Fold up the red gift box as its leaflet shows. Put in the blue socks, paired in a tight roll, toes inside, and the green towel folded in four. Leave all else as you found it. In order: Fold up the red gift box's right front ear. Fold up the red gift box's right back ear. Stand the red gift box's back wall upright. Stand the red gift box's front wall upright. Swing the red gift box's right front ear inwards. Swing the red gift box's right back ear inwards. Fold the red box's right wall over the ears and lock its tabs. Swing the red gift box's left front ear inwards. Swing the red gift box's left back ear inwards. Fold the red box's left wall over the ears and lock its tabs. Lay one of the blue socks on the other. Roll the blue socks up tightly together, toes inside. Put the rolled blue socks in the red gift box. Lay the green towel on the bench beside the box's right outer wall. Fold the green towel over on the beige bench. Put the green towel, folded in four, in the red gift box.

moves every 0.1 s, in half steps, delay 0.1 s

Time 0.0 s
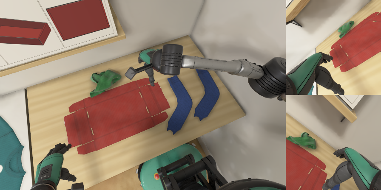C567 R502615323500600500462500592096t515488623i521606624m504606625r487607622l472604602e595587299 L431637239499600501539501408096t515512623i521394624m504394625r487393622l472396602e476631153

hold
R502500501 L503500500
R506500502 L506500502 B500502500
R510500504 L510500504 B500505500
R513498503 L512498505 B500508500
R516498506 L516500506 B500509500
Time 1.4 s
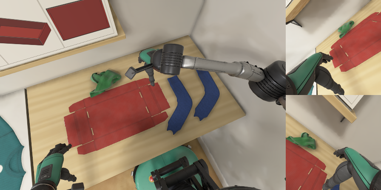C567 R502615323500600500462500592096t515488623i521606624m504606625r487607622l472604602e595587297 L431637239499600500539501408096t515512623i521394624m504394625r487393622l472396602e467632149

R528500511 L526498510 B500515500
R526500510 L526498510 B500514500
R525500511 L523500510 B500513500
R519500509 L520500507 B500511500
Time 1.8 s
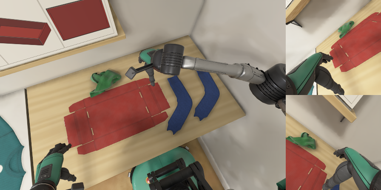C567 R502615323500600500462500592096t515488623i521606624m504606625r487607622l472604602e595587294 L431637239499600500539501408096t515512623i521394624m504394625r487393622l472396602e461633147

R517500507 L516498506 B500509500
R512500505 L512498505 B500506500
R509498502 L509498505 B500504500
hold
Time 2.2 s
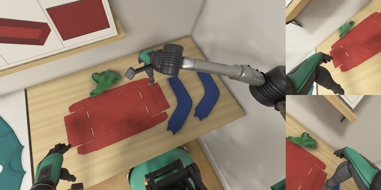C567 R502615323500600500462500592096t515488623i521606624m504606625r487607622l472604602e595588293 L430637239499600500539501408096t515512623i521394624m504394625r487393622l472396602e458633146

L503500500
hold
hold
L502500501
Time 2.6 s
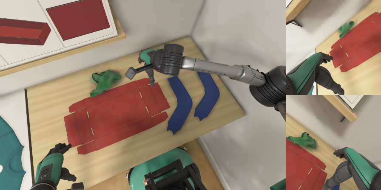C567 R502615323500600500462500592096t515488623i521606624m504606625r487607622l472604602e595587293 L431637239499600500539501408096t515512623i521394624m504394625r487393622l472396602e457633146

L504500511500508500500
L506500521500516500500
L511502533500524500500
L514504542500530500500
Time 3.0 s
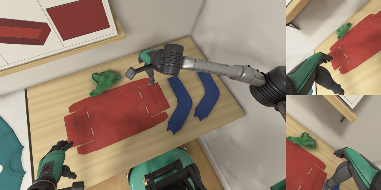C567 R502615322500600500462500592096t515488623i521606624m504606625r487607622l472604602e595587293 L432637242499600500532500405096t515512623i521394624m504394625r487393622l472396602e456632147

L516506546500534500500
L517506544501534498500
L517506544501534498500
L516508543501534498500
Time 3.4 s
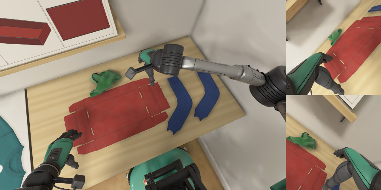C567 R502615323500600500462500592096t515488623i521606624m504606625r487607622l472604602e595587293 L435638251500600500509500400096t515512623i521394624m504394625r487393622l472396602e449630153

L517508541500534500500
L518510540501534498500
L517510539501534498500
L518510537501534498500
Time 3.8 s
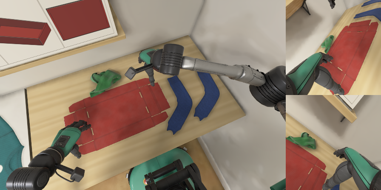C567 R502615323500600500462500592096t515488623i521606624m504606625r487607622l472604602e595587293 L438640259500600500485500401096t515512623i521394624m504394625r487393622l472396602e443628160

L518510537502534501500
L518510534502534501500
L518512534501532498500
L519512533501532498500
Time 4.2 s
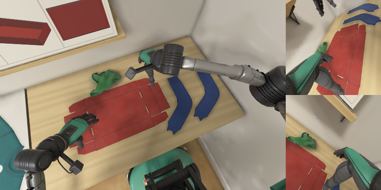C567 R502615323500600500462500592096t515488623i521606624m504606625r487607622l472604602e595587293 L442643267499600500461499408096t515512623i521394624m504394625r487393622l472396602e439627168

L521514531501534498500
L519514530500534500500
L519516530500534500500
L519518530501534498500
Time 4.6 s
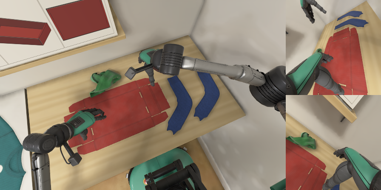C567 R502615323500600500462500592096t515488623i521606624m504606625r487607622l472604602e595587293 L445646273500600499441499419096t515512623i521394624m504394625r487393622l472396602e438627177

L520520528501534498500
L519522527502534501500
L519522527502534501500
L520522526500534500500
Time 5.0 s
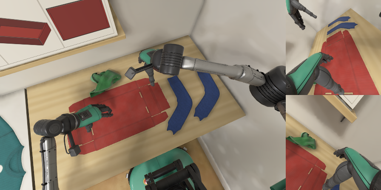C567 R502615323500600500462500592096t515488623i521606624m504606625r487607622l472604602e595587293 L449650279500600500423500436096t515512623i521394624m504394625r487393622l472396602e438626187

L520522526501534498500
L520522523500532500500
L514520517500526500500
L511514512500518500500
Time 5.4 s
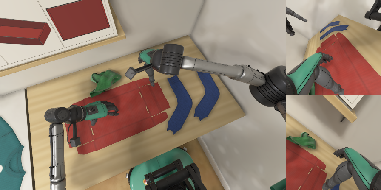C567 R502615323500600500462500592096t515488623i521606624m504606625r487607622l472604602e595587293 L453655284500600500410500456096t515512623i521394624m504394625r487393622l472396602e440626196

hold
hold
hold
hold
L502500501
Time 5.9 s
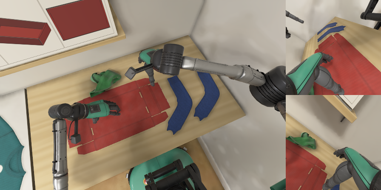C567 R502615322500600500462500592096t515488623i521606624m504606625r487607622l472604602e595587293 L454656285500600500408500461096t515512623i521394624m504394625r487393622l472396602e441625199

R503500500 B500501500
R506500502 L506500502500502500500 B500502500
R509500502 L509498502 B500504500
R510498504 L513498503 B500506500
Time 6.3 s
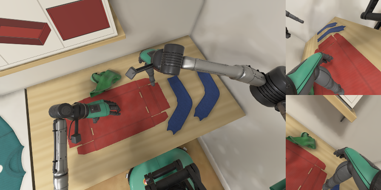C567 R502615323500600500462500592096t515488623i521606624m504606625r487607622l472604602e595588292 L454656286500600500408500461096t515512623i521394624m504394625r487393622l472396602e441625199

R514498505 L514498505 B500508500
R517498507 L516500506 B500510500
R520500507 L519500509 B500511500
R522500508 L523500510 B500513500
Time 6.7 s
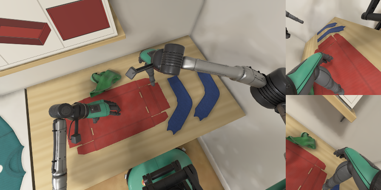C567 R502615323500600500462500592096t515488623i521606624m504606625r487607622l472604602e595587291 L454656285500600500408500461096t515512623i521394624m504394625r487393622l472396602e439626199

R525500511 L526500510 B500514500
R528498511 L526498510 B500515500
R528498511 L528498511 B500515500
R530500511 L532498512 B500516500
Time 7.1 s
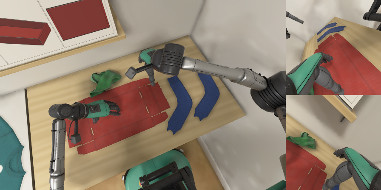C567 R502615323500600500462500592096t515488623i521606624m504606625r487607622l472604602e594587288 L454656285500600500408500461096t515512623i521394624m504394625r487393622l472396602e435626199

R533500513 L532500512 B500517500
R532500512 L530500511 B500518500
R531498514 L532500512 B500518500
R531500514 L532498512 B500518500
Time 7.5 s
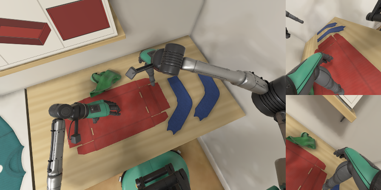C567 R502615322500600500462500592096t515488623i521606624m504606625r487607622l472604602e594587285 L454656285500600499408500461096t515512623i521394624m504394625r487393622l472396602e431627199

R532498512 L531498514 B500517500
R532500512 L531498514 B500517500
R530498511 L529500512 B500516500
R528500511 L528500511 B500515500
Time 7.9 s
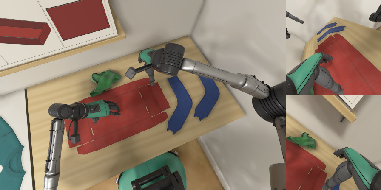C567 R502615323500600500462500592096t515488623i521606624m504606625r487607622l472604602e593587280 L454656285500600500408500461096t515512623i521394624m504394625r487393622l472396602e428628199

R525500511 L526500510 B500514500
R525500511 L525498508 B500513500
R523498510 L522498508 B500512500
R519498506 L519498506 B500510500
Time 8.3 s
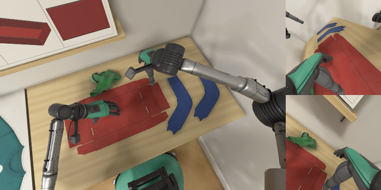C567 R502615323500600500462500592096t515488623i521606624m504606625r487607622l472604602e592587277 L454656285500600499408500461096t515512623i521394624m504394625r487393622l472396602e424628199

R516500506 L516500506 B500509500
R513500503 L512500505 B500507500
R510500504 L510500504 B500505500
R506500502 L506498502 B500503500
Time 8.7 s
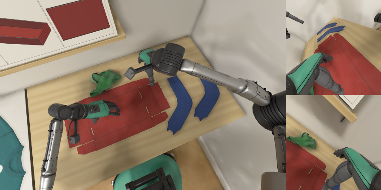C567 R502615322500600500462500592096t515488623i521606624m504606625r487607622l472604602e591586274 L453656285500600500408500461096t515512623i521394624m504394625r487393622l472396602e422628199

L504498501
R503500500
hold
hold
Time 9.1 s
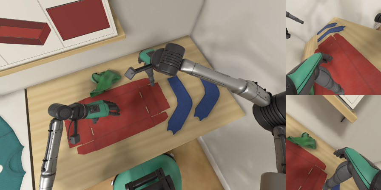C567 R502615322500600500462500592096t515488623i521606624m504606625r487607622l472604602e591586274 L454656285500600500408500461096t515512623i521394624m504394625r487393622l472396602e422628199

R500498500
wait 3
R503510505503496503500 L500502500
R508522512508492507500 L499506502
R513534519512490511500 L499512502
R514542526515486513500 L500514503
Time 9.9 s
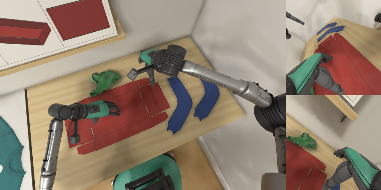C567 R502617324498600502459497591096t515488623i521606624m504606625r487607622l472604602e593587273 L453657285500600500408500461096t515512623i521394624m504394625r487393622l472396602e422628199

R516546527515484513500 L502514501
R516548527516484512500 L499514502
R516546527518486513500 L499516502
R516548527517486514500 L499516502
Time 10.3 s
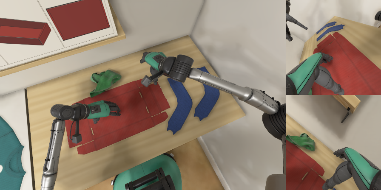C567 R505626329489599511451484586096t515488623i521606624m504606625r487607622l472604602e600590268 L453660286500600499408500461096t515512623i521394624m504394625r487393622l472396602e423629199

R516548527517484514500 L499514502502500501500
R516548527517484514500 L499514502
R518548529517484514500 L499516502
R516546527515486513500 L500516500
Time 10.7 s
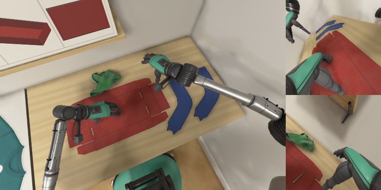C567 R507636336477595521444470577096t515488623i521606624m504606625r487607622l472604602e605593263 L453663286500600500408500461096t515512623i521394624m504394625r487393622l472396602e423629199

R513538522512488511500 L500512500
R509526514509492508500 L500510500
R506514508
R502506504
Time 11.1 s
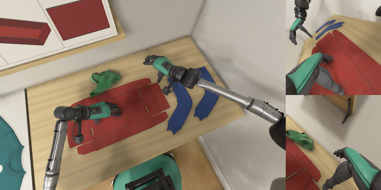C567 R509643340468591527441459569096t515488623i521606624m504606625r487607622l472604602e606595262 L453665287501600501408501461096t515512623i521394624m504394625r487393622l472396602e423629198

hold
Lm499499501
hold
Lm499498501
hold
R496498499498500506500
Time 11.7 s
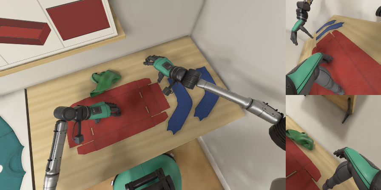C567 R509644341467591527441458569096t515488623i521606624m504606625r487607622l472604602e606596261 L453665287501600501408502462096t515512623i521394624m505395625r487393622l472396602e423630198

R488496495491504513500
R482494490482508521500 Lm498498500
R475490486474510530500 Lm498497500
R469484484466512539500e497498503
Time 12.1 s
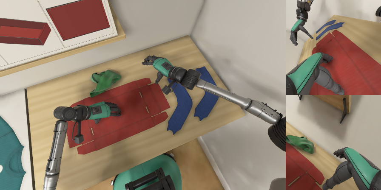C567 R507643339459589521448458575096t515488623i521606624m504606625r487607622l472604602e606596261 L453665287501600501408502462096t515512623i521394624m504394625r487393622l472396602e423630198

R463478481459514547500e496498505
R459470480450518554500e495502503
R456464480440520562500e496506502
R458454484432524568500e492508503
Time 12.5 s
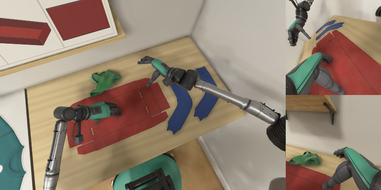C567 R498637334432573501470471591096t515488623i521606624m504606625r487607622l472604602e605597262 L453665287501600501408502462096t515512623i521394624m504394625r487393622l472396602e423630198

R461448490424526575500e493508502 Lm498497500
R466442497417526579500e493508502
R475438505412528585500e493508502
R483436514405528587500e493510502
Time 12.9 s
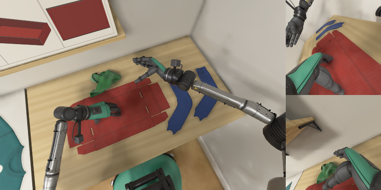C567 R489624331404524488491515599096t515488623i521606624m504606625r487607622l472604602e604598262 L453665287501600501408502462096t515512623i521394624m504394625r487393622l472396602e423629198

R492440525398528592500e493510502
R504448535394528594500e490512502 Lm499497501
R514458542392528597500e492512501
R523472547389528600500e492512501
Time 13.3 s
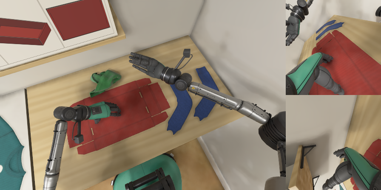C567 R488610338409460514480571568096t515488623i521606624m504606625r487607622l472604602e602600263 L453665287501600501408502462096t515512623i521394624m504393626r487393622l472396602e423630198

R529490549388526601500e492512501 L500510500
R533506550386526603500e492512501 Lm499497500
R533524545388526604500e492512501
R532540536391528601500e492512501
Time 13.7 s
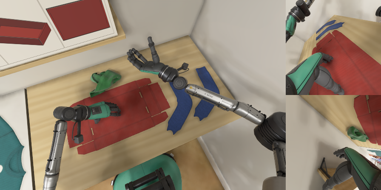C567 R496608349455445571432572512096t515488623i521606624m504606625r487607622l472604602e601603263 L453665287501600502408502462096t515512623i521394624m504393626r487393622l472396602e423630198

R530550529395528599500e492512501
R524560518397528599500e490512499 Lm498498499
R516566509401530594500e490512499
R511564499408532590500e492510501
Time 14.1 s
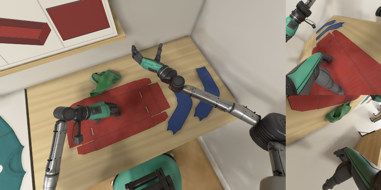C567 R503620356495497600401511495096t515488623i521606624m504606625r487607622l472604602e599605263 L453665287501600501408502462096t515512623i521394624m504393625r487393622l472396602e423630198

R505564491412532585500e493510499
R500560484417532579500e493508499
R496554480426532573500e493508499
R493550478433530564500e494508500 Lm499499501
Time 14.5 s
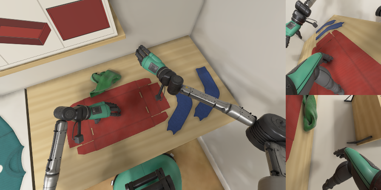C567 R504635353500555583412460526096t515488623i521606624m504606625r487607622l472604602e597607263 L453665287501600501408501462096t515512623i521394624m504393624r487393622l472396602e423629198

R491542476440528556500e494508500
R492536479447526549500e496506499
R492530479454524540500e496504499
R493524481461520532500e497504500 Lm499499501
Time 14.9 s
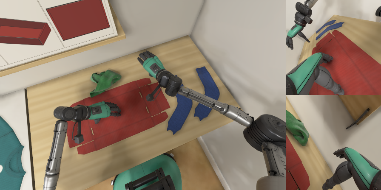C567 R502644347486582555438449560096t515488623i521606624m504606625r487607622l472604602e596609262 L453665287501600501408502462096t515512623i521394624m504393625r487393622l472396602e423630198

R495516485470516525500e497502500
R495512490480512517500e497502500
R495506496488508511500
Lm499500501
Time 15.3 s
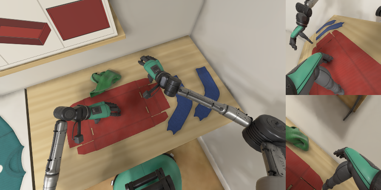C567 R500647344477589540453454576096t515488623i521606624m504606625r487607622l472604602e596610262 L453665287501600501408502462096t515512623i521394624m504393625r487393622l472396602e423629198

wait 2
Rm500499500 Lm499500500
Ri498500500m500488501r500494501l500499501
Ri496500500m500457488r500467498l502482507
Ri495500500m501442464r502438474l505451500
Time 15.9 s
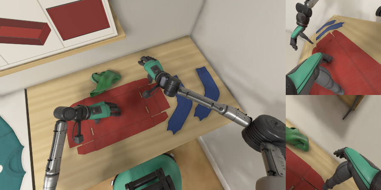C567 R500648344477589539454454576096t515488623i521606624m504603626r487605622l472604602e595610262 L453665287501600501408502462096t515512623i521394624m504393625r487393622l472396602e423630198

Rm502457455r502445453l507438474
Ri498500500m502481466r503470452l505457454
Rl503485459
Rm500498493r500499491l500500480
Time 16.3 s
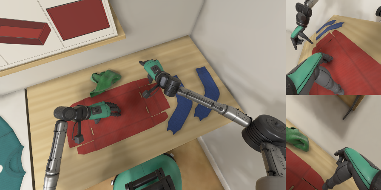C567 R500647344477589539454454576072t515488623i516604624m506545582r490540579l478539580e595610262 L453665287501600501408502462096t515512623i521394624m504393625r487393622l472396602e424629198

Rm500500495
R497502500497500500500t500505501i500495501m500500497r500501496l500500498
R494502498494500498500t500510502i500490502
R489504498491502495500t500512501i500488501 Lm499501501
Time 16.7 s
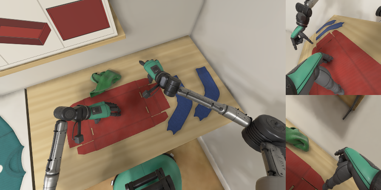C567 R500648344477589539454455577070t515489623i515604624m506544575r490539569l478539560e595610262 L453665287501600501408502462096t515512623i521394624m504393625r487393622l472396602e424629198

R481506497487504494500t500511499i500487495
R477508496485504492500t500510494i500489491
R479508497485504492500t500511488i500489484 Lm500501501
R478508494484504491500t501511484i501489487
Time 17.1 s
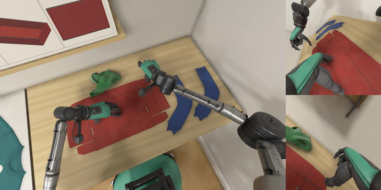C567 R497649343481593532454463581045t515504623i516586621m506544575r490540566l478539560e591609265 L453665287501600501408502462096t515512623i521394624m504393625r487393622l472396602e423629198

R478508494484506491500t501510488i501490492
R478506494484504491500i500497497
R478508494484504491500i500497499
R477506496484504494500t500504499 Lm499501501
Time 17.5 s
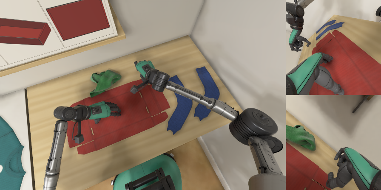C567 R493651341488597522455475586026t517517608i516574608m506544575r490540566l478539560e585609268 L453665287501600501408502462096t515512623i521394624m504393625r487393622l472396602e423629198

R477508496484506494500t500504499i501495499m500500499r500500499
R479506497484504491500t500501499i500499500m500500499r501500500
R478508494484504491500t500502499i500497499
R478508494485504492500t500507498i501493498m500500497r500500497l501501498
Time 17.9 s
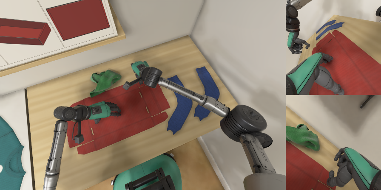C567 R488652340493599511457487589021t516521606i517571607m506544574r490540566l478539560e577609271 L453665287501600501408502462096t515512623i521394624m504393625r487393622l472396602e424629198

R478510494485504492500t500499500i500501500m500500501r499500500l501500500
R479508497484504491500t500498501i499504502e460488513
R477508496484504491500t500497501m500500502r500500502l500500501
R480506496485504492500i500502501
